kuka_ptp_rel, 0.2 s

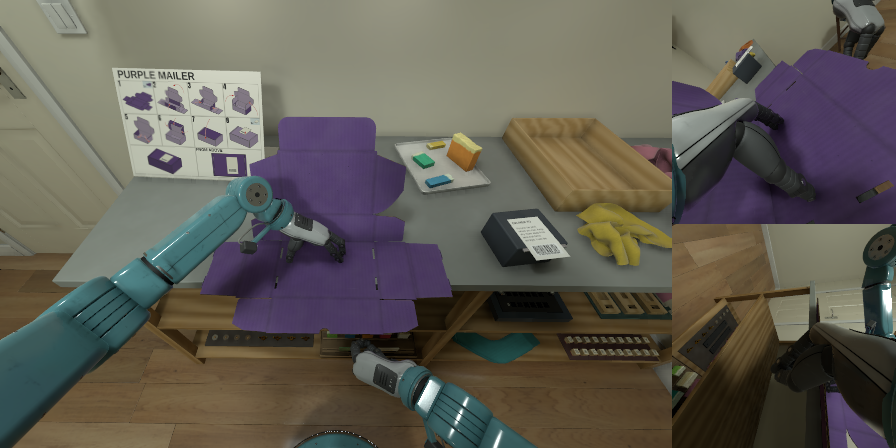R joints -7 32 -45 119 -4 -29 -31, 332 -69 738, 65 -1 -76, 17 98 13, 0, tips 12 43 122, 22 47 125, 4 52 125. L joints 52 18 -48 74 73 -72 -55, 513 49 815, 1 -3 -100, -3 100 -3, 96, tips 15 13 123, 21 -106 124, 4 -106 125. Torso joints 294. Base. Head 0 49. Camera 150 1 1347, 66 0 -75, 0 -100 0

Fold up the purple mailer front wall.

R: PTP_REL {A1 2.86, A2 -0.04, A3 -0.59, A4 -1.59, A5 1.88, A6 -0.08, A7 -0.12}
L: PTP_REL {A1 -0.10, A2 0.15, A3 0.01, A4 0.37, A5 -0.04, A6 -0.01, A7 0.17}
